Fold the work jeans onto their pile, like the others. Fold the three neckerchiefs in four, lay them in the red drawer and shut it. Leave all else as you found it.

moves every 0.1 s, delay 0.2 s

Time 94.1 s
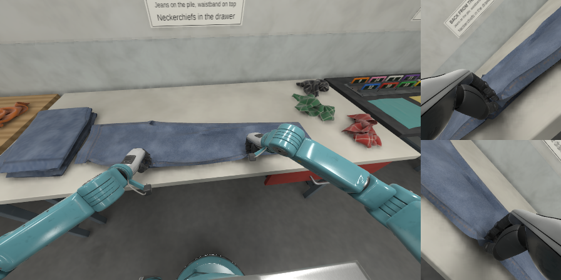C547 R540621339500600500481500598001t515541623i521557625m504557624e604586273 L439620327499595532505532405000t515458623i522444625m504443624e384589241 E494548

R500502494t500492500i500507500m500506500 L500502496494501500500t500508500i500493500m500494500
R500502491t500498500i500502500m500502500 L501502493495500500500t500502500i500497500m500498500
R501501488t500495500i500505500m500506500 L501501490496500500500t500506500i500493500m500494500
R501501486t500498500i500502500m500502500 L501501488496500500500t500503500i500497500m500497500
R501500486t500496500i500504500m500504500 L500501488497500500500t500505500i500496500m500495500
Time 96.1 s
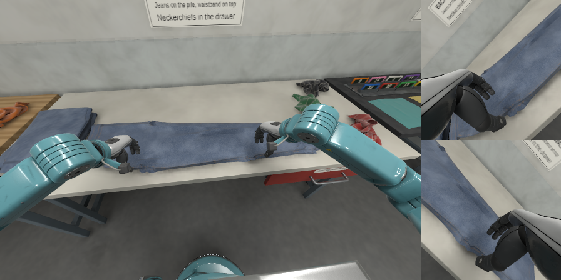C547 R547602333500600500481500598050t515514624i521579625m504579625e611578274 L435602321499600509504509400049t515486624i521421625m504421625e380579251 E494548

R501481500e508464501 L500481500501500500500e510496495
R501475500e507459500 L500475500e511491495
R500473500e505461500 L500473500e511487497
R500474500e503464500 L500475500e511487498
R500478500e502468499 L500479500e511488497
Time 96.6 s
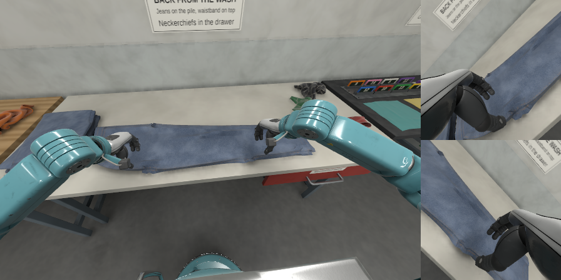C547 R547601336500600500481500598050t515514624i521579625m504579625e613572277 L434601324499600510504510401049t515486624i521421625m504421625e383584252 E494548

R500486500e502473497 L500486500499500500500e510490494
Re501483498 Le509496495
hold
R500501501
L500500501
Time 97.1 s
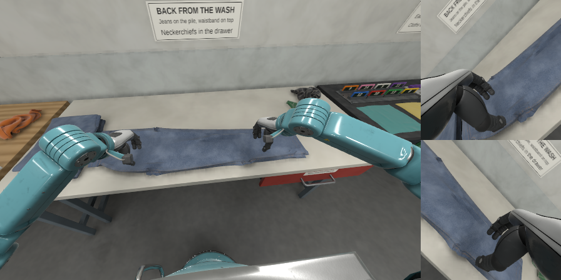C547 R546603340500600500481500598050t515514624i521579625m504579625e614567280 L434603327499600508504508400049t515486624i521421625m504421625e388589253 E494548

hold
hold
B500499501
B499495503
B498489507
